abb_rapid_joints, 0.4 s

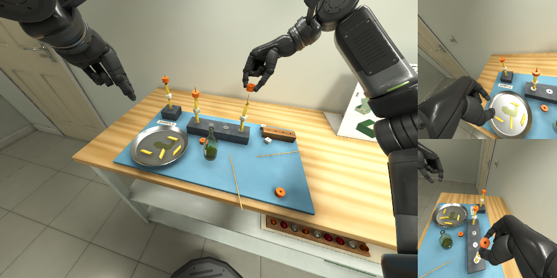R joints 107 45 -61 74 108 -88 6, 559 -202 233, -23 30 -92, 80 60 0, 11, tips 16 27 125, 15 63 126, 7 44 70, -10 40 62, -21 39 56. L joints 149 39 -107 106 94 -79 90, 507 129 251, 9 -24 -97, -94 -34 0, 9, tips 15 -30 124, 15 -64 126, 7 -44 74, -10 -40 66, -21 -39 60. Torso joints 183. Base. Head -8 35. Camera 162 -13 408, 71 -11 -70, -14 -99 2
T_ROB_R: MoveAbsJ [107.5,44.5,-61.5,73.8,108.3,-87.5,6.4], vmax, fine, tool0;
T_ROB_R: g_MoveTo 11.2;
T_ROB_R: Set_thumb [15.5,27.4,124.6];
T_ROB_R: Set_index [15.4,63.3,125.7];
T_ROB_R: Set_middle [6.8,43.9,70.0];
T_ROB_R: Set_ring [-10.1,40.4,62.2];
T_ROB_R: Set_little [-21.1,39.4,56.4];
T_ROB_L: MoveAbsJ [148.6,38.9,-106.7,105.5,94.3,-78.6,89.6], vmax, fine, tool0;
T_ROB_L: g_MoveTo 9.3;
T_ROB_L: Set_thumb [14.7,-29.6,124.1];
T_ROB_L: Set_index [15.0,-64.0,125.7];
T_ROB_L: Set_middle [6.7,-43.7,74.3];
T_ROB_L: Set_ring [-9.6,-40.2,66.2];
T_ROB_L: Set_little [-21.1,-39.0,59.8];
Set_torso [183.2];
Set_base [0.0,0.0,0.0];
Set_head [-7.9,35.0];

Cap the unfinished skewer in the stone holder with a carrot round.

T_ROB_R: MoveAbsJ [105.8,44.8,-61.8,74.5,107.7,-86.9,6.2], vmax, fine, tool0;
T_ROB_R: g_MoveTo 0.0;
T_ROB_R: Set_thumb [15.6,33.0,123.6];
T_ROB_R: Set_index [16.1,57.8,124.4];
T_ROB_R: Set_middle [6.7,43.8,69.8];
T_ROB_R: Set_ring [-10.2,40.6,61.8];
T_ROB_R: Set_little [-20.6,39.4,56.4];
T_ROB_L: g_MoveTo 9.5;
T_ROB_L: Set_thumb [14.8,-29.3,124.2];
T_ROB_L: Set_index [14.8,-64.2,125.7];
T_ROB_L: Set_little [-21.6,-39.0,59.5];
